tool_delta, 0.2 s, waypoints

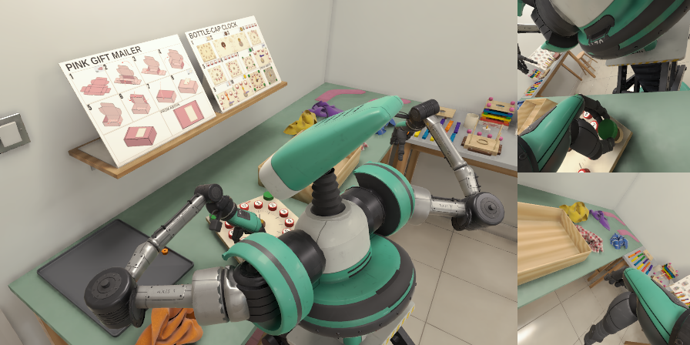R 501 618 1099, -2 100 -1, 11 1 99, 96, tips 15 -12 123, 21 106 124, 4 106 125, -13 107 122, -28 104 102. L -23 746 733, 1 100 -1, -100 1 -9, 31, tips 15 -23 124, 24 -69 125, 6 -68 125, -10 -42 56, -22 -42 51. Base. Camera 824, 0 55 84, 100 -1 0

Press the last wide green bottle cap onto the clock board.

R500500500t500500500 L501500503500500503485t502474493i498514496m500512496r500500500l501501501
